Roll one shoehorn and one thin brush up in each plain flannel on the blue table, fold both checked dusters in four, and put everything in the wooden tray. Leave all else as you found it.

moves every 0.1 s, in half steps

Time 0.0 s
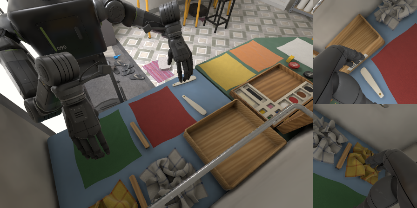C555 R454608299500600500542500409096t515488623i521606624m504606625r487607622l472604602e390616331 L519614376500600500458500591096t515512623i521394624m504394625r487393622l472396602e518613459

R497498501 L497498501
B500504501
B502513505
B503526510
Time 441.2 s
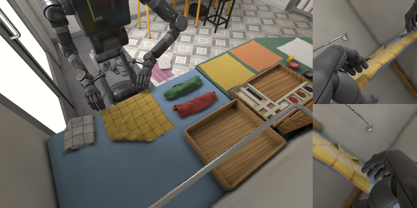C555 R424666365540564435534423445052t515513624i521581626m504581625r487581622l472584609e350648471 L473666396486564425512577563053t515487625i521419625m504419625r488418622l473417609e534628501

hold
R505500491 L505500491
R508500484 L510500484
R512502477 L512500477
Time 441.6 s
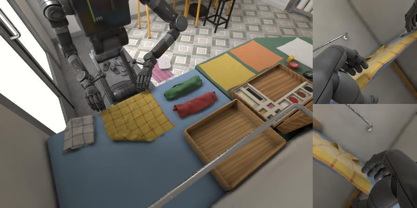C555 R425666363540564435534423445052t515513624i521581626m504581625r487581622l472584609e350648469 L474666395486564425512577563053t515487625i521419625m504419625r488418622l473417609e534628500

R515500475 L514500473
R515500475 L515498474
R512500479 L514498477
R511500480 L510500482
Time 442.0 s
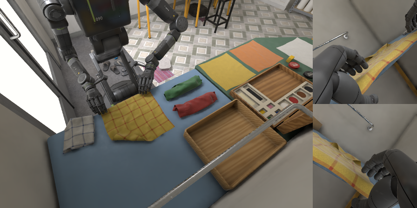C555 R428666359540564435534423445052t515513624i521581626m504581625r487581622l472584609e351650463 L477666390486564425512577563053t515487625i521419625m504419625r488418622l473417609e534627498

R510500482 L510500484e503496486
R506500487 L507500486e502494488
R505498491 L506500489
R504496495 L504498495
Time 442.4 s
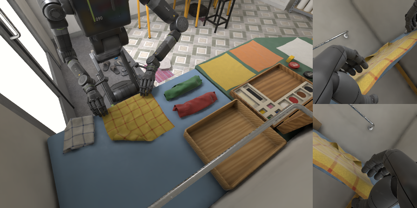C555 R429666356540564435534423445052t515513624i521581626m504581625r487581622l472584609e351651459 L478667387486564425512577563053t515487625i521419625m504419625r488418622l473417609e534627495

R501496496 L501494498
R501490498 L501488498
R501482498 L501482498
R501478498 L501480498
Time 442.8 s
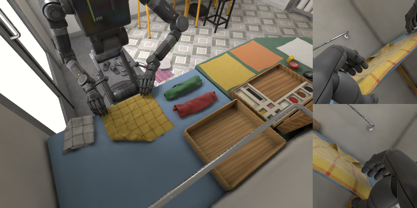C555 R430664355540564435534423445052t515513624i521581626m504581625r487581622l472584609e349651457 L479664387486564425512577563053t515487625i521419625m504419625r488418622l473417609e535626495

R500478500e476494479 L500478500
R500482500e479494482 L500482500
R500486500 L500486500
L500492500
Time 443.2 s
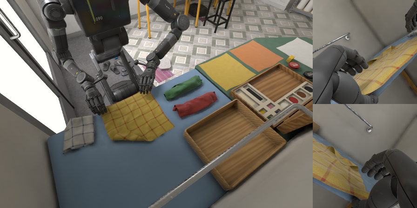C555 R430661355540564435534423445053t515513624i521581626m504581625r487581622l472584609e345649453 L479661387486564425512577563053t515487625i521419625m504419625r488418622l473417609e536625496

hold
R501498498
hold
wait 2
R499500502t500503500i500497500m500497500r500497500l500496500 L499500502t500497500i500503500m500503500r500503500l500504500
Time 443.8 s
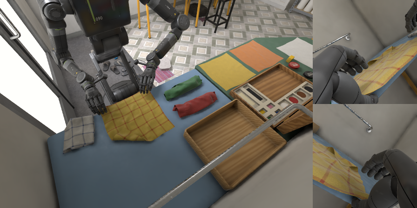C555 R430660355540564435534423445053t515513624i521581626m504581625r487581622l472584609e345649453 L479661387486564425512577563053t515487625i521419625m504419625r488418622l473417609e536624496

R498500506t500505500i500495500m500495500r500495500l500494500 L501502504t500495500i500505500m500505500r500505500l500506500
R496500505i500495500m500495500r500495500 L502502507i500505500m500505500r500505500l500506500
R496502505t500504500i500494500m500495500r500495500l500494500 L502500507t500495500i500505500m500505500r500505500l500505500
Rt500504500m500496500r500496500l500496500 Lt500499500i500501500m500501500r500505500l500504500
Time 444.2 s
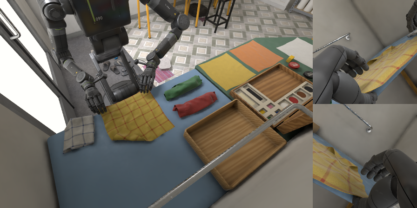C555 R429661356540564435534423445043t515518624i521575626m504575625r487576622l472577609e345649455 L479661388486564425512577563043t515482625i521425625m504425625r488424622l473423609e536624497

Lt500496499i500502500m500501500r500506500l500505500
Rt500504500i500497500r500493500l500494500 Lt500498500i500502500m500502500r500502500l500501500
Rt500501500i500500499r500499500l500500501 Lt500497500m500501500r500504500l500503500
Rl500501500 Lt501492499i500504500m500503500r500503500l500503500
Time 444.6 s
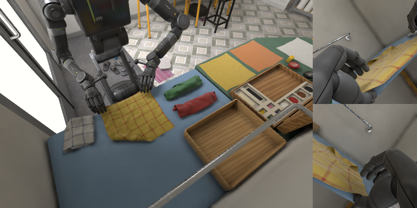C555 R429661357540564435534423445036t515521624i521571626m504572625r487570622l472572609e345649455 L479661388486564425512577563037t515479624i521427625m504427625r488428622l473427609e536624497

R500498500i500499500m500499500r500499500l500499500 Lt500497500i500502500m500501500r500502500l500502500
Rt500504500i500497500m500495500r500494500l500496500 L502500501t500493499i500504500m500503500r500503500l500503500
R499500502m500495500r500494500l500495500 L501500503t499498500i500504500m500505500r500503500l500503500
R499500504t500505500i500495500m500495500l500496500 L501500503t500497500i500505500
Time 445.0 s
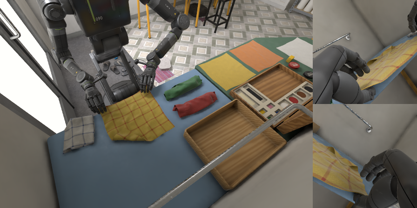C555 R429661357540564435534423445031t515524624i521569625m504569625r487567622l472570609e345649455 L479661389486564425512577563028t515473624i521431625m504430625r488432622l473431609e536624497

R497500503t500504500m500497500 L501500503m500505500
R497500501t500501500i500501500m500499500r500497500l500496500 L501500503t500497499m500501499r500504500l500504500
Rt500506498i500498499m500497499r500496500l500495500 Lt501491498i500505499m500502499r500504500
Rt500501500i500499500m500499500r500499500l500498500 Lt501487497i500507498m500503499r500504500l500504500
